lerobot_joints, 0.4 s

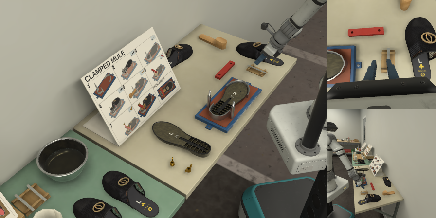R joints -17 8 144 74 15 80, 413 164 79, 31 35 -89, 73 -69 -2, 26. Torso joints 474. Base. Camera -956 851 1156, 72 -13 -68, -18 -98 0
{"j1.pos": -16.8, "j2.pos": 7.6, "j3.pos": 144.4, "j4.pos": 74.5, "j5.pos": 14.7, "j6.pos": 79.7, "grip.pos": 24, "t1.pos": 474.4, "forward.pos": 0.0, "left.pos": 0.0, "turn_left.pos": 0.0}

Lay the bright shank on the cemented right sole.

{"j1.pos": -15.8, "j2.pos": 10.9, "j3.pos": 144.7, "j4.pos": 93.5, "j5.pos": 11.0, "j6.pos": 64.3, "grip.pos": 24, "t1.pos": 474.4, "forward.pos": 0.0, "left.pos": 0.0, "turn_left.pos": 0.0}
